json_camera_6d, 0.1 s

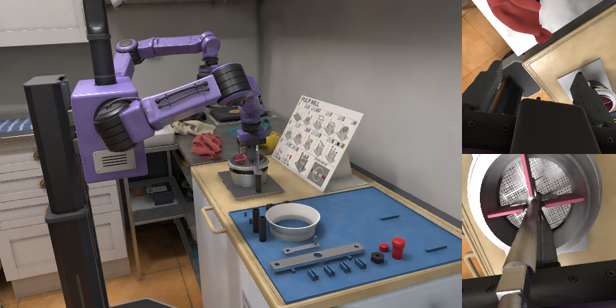R 72 28 1367, 2 91 41, 96 -14 26, 3. L -80 -256 1628, 4 95 32, 89 11 -44, 94. Base. Camera 567, -5 -95 -32
{"right": {"position": [0.072, 0.028, 1.367], "rotation": [-0.294, -0.391, 0.872, 0.956, -0.137, 0.261], "gripper": 0.003}, "left": {"position": [-0.080, -0.256, 1.628], "rotation": [0.456, -0.304, 0.837, 0.889, 0.109, -0.445], "gripper": 0.094}, "base": [0.000, 0.000, 0.000]}

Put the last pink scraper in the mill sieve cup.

{"right": {"position": [0.073, 0.029, 1.368], "rotation": [-0.294, -0.392, 0.871, 0.956, -0.136, 0.261], "gripper": 0.014}, "left": {"position": [-0.080, -0.256, 1.628], "rotation": [0.456, -0.303, 0.837, 0.889, 0.110, -0.444], "gripper": 0.094}, "base": [0.000, 0.000, 0.000]}
